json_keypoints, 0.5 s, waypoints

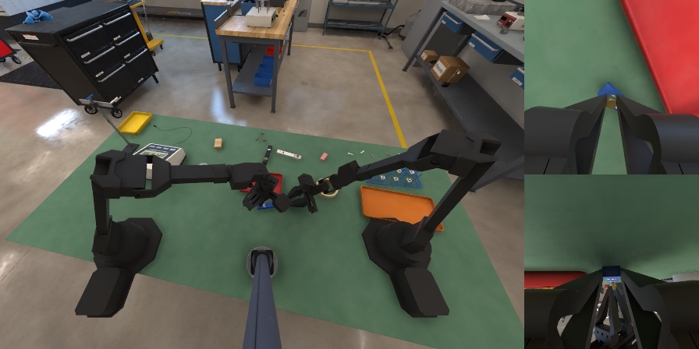R 226 -100 866, -13 82 -55, -99 -15 0, 19. L 211 5 884, -1 1 -100, 76 -65 -2, 11. Head 0 55. Camera -88 0 1508, 57 0 -82, 0 -100 0
{"right": {"points": [241.6, -199.0, 932.3, 245.7, -97.3, 865.9, 207.0, -103.3, 865.8]}, "left": {"points": [212.5, 3.8, 1003.8, 222.3, -4.6, 883.5, 199.0, 15.5, 884.1]}, "head": [0.000, 0.960]}

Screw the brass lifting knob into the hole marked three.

{"right": {"points": [241.7, -199.0, 932.3, 243.4, -97.6, 865.8, 209.3, -103.0, 865.8]}, "left": {"points": [212.6, 3.7, 1003.7, 208.1, -5.0, 883.7, 213.6, 15.0, 883.8]}}
